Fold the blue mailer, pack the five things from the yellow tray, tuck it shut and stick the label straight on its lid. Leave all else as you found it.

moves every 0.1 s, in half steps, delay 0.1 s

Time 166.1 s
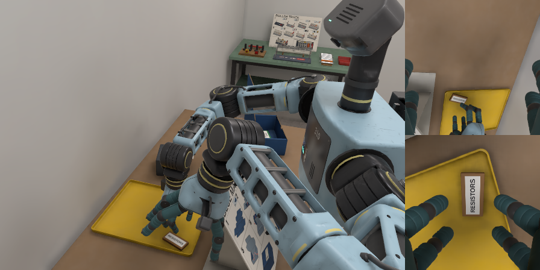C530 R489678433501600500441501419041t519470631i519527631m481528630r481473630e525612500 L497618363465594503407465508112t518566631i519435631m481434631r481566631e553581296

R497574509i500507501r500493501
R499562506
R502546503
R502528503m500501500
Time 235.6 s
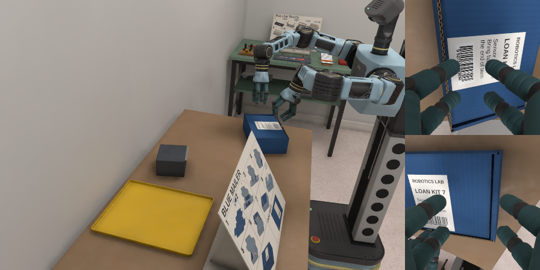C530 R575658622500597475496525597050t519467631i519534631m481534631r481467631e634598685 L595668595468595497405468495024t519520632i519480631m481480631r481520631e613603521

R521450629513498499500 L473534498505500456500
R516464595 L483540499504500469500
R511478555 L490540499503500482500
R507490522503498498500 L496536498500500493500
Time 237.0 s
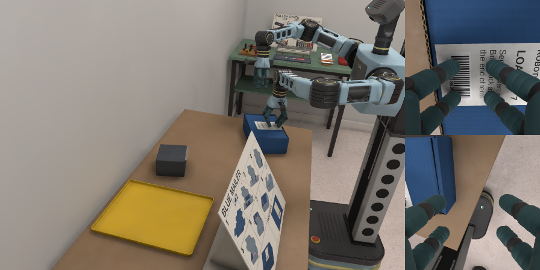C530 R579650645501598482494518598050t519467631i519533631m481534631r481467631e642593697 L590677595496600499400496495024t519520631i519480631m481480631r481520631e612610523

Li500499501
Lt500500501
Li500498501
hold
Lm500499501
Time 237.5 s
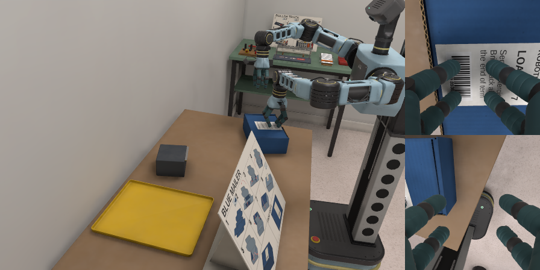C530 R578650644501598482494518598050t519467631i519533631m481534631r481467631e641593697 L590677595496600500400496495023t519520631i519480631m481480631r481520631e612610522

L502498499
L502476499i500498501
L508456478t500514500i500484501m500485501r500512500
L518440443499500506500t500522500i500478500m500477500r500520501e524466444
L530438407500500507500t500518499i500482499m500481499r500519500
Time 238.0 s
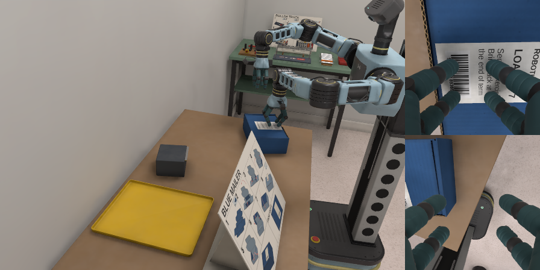C530 R578650645501598482495518598050t519467631i519533631m481534631r481467631e641593697 L590675595496600500400496495030t519523631i519477632m481477632r481522631e612609522

L538440385499500510500i500490499m500490499r500512500
L540442377499500510500t500502500
L539442375498500508500
L537442376498500508500
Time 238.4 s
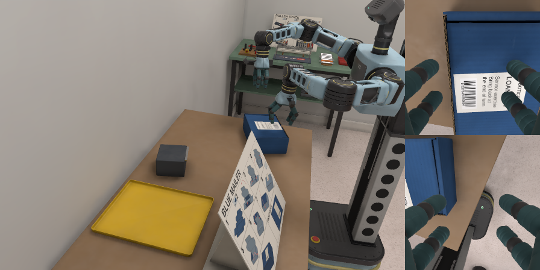C530 R578650644501598482494518598050t519467631i519533631m481534631r481467631e641593697 L594666581492600500400492495064t519540631i519460631m481460631r481539631e620605505

L539442375498500508500
L540444377498500508500
L540444374497498509500
L536454396
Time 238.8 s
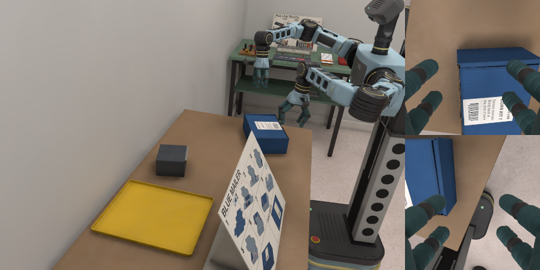C530 R578650644501598482494518598050t519467631i519533631m481534631r481467631e641593697 L599657562486599501401486495065t519540631i519459631m481460631r481540631e637605488

L523470433
hold
L503494491497500499500
hold
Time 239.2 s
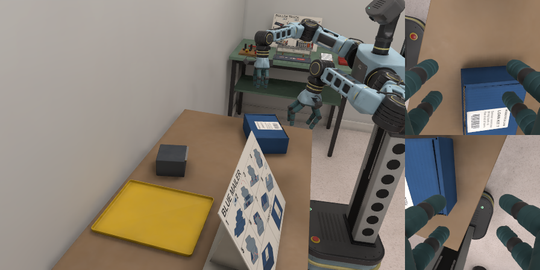C530 R578649644501598482494518598050t519467631i519533631m481534631r481467631e641593697 L604650546483598500402483494065t519540631i519459631m481460631r481540631e650607481

hold
hold
hold
L504498500
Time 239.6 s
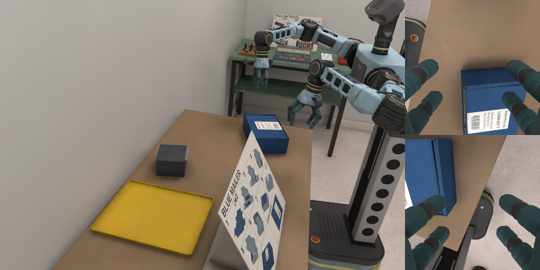C530 R578650644501598482494518598050t519467631i519533631m481534631r481467631e641593697 L604650546483599499402483494065t519540631i519459631m481460631r481540631e650607480

hold
hold
hold
L503498501
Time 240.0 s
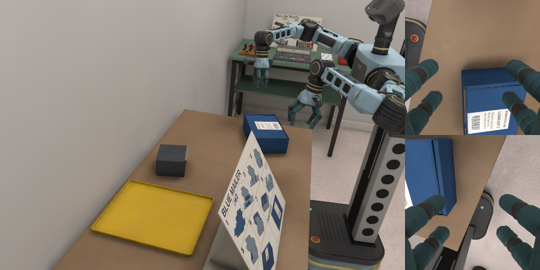C530 R578650644501598482494518598050t519467631i519533631m481534631r481467631e641593697 L604650546483599499402483494065t519540631i519459631m481460631r481540631e651607480

hold
hold
hold
hold
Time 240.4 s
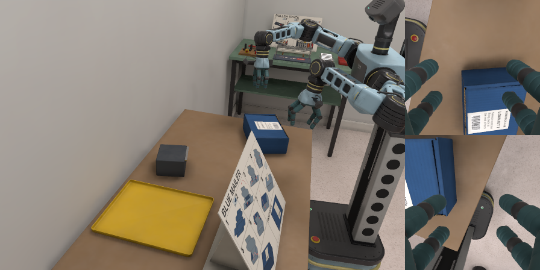C530 R578650644501598482494518598050t519467631i519533631m481534631r481467631e641593697 L604650546483599499402483494065t519540631i519459631m481460631r481540631e651607480

done
